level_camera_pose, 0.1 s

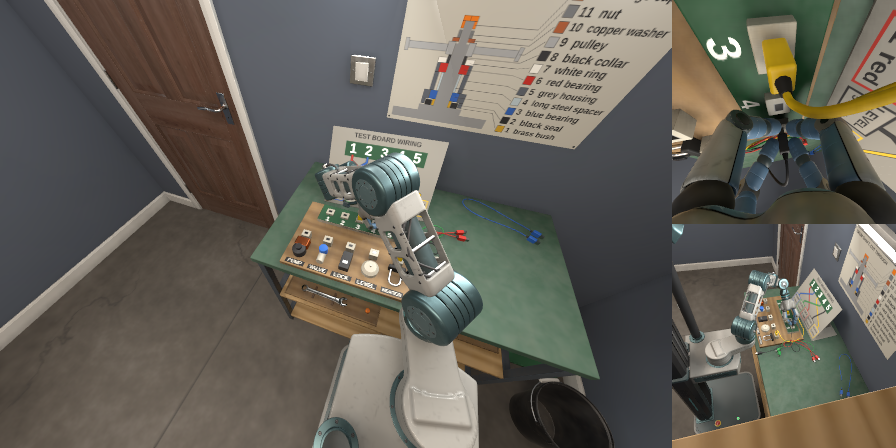R 188 639 507, 62 79 -5, 74 -55 39, 20, tips 0 -19 155, 17 0 154, 0 20 156, -21 0 156. Base. Head 20 52. Camera 707, 0 79 62, 100 0 0
R547660377562579495574445539020t500500500i500500500m500500500r500500500 B500500500 E500500

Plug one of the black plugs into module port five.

R547660377561579495574445539000t500515492i477500486m500473484r527500484
